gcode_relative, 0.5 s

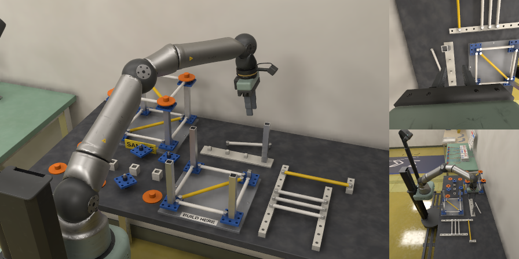R 634 -305 232, -1 -15 -99, -100 -1 1, 38. Base. Camera -714 -633 1032, 78 31 -54, 36 -93 -2

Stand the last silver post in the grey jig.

G91 G1 X23.1 Y-38.1 Z-26.2 A-1.5 B-0.1 C0.3 S37.8
